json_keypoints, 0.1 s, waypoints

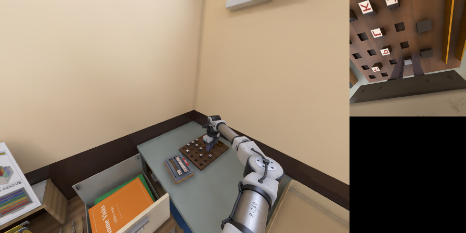R 894 16 836, 0 -1 -100, 85 -53 1, 22. Base. Camera 255 32 1424, 82 30 -49, 35 -94 0
{"arm": {"points": [893.2, 17.2, 956.3, 875.6, 27.7, 836.2, 911.5, 5.1, 836.5]}, "base": [0.0, 0.0, 0.000]}

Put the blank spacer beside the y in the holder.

{"arm": {"points": [893.2, 17.5, 957.2, 885.1, 22.1, 837.2, 902.1, 11.5, 837.3]}, "base": [-0.4, 0.0, 0.000]}
